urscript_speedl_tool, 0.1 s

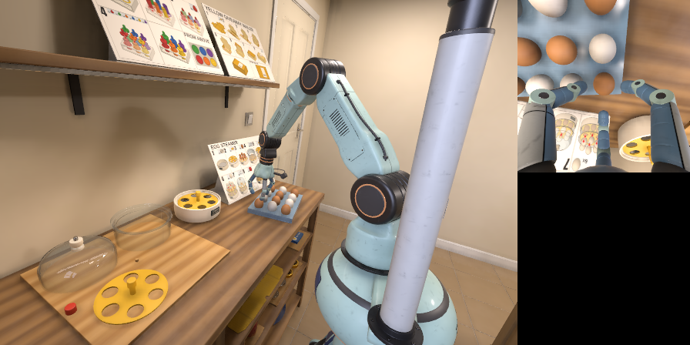R 45 451 974, -7 100 4, -78 -3 -62, 57, tips 0 -36 146, 32 18 147, -32 18 147. Base. Camera 540, 3 34 94, 100 -8 0

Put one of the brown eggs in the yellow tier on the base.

speedl(in_tool([0.002, 0.004, 0.060, 0.00, 0.00, 0.00]), a=5)
rq_move(156)
set_thumb([0.000, 0.025, 0.000])
set_index([-0.021, -0.010, 0.000])
set_middle([0.026, -0.010, 0.000])
set_base([0.000, 0.000, 0.00])
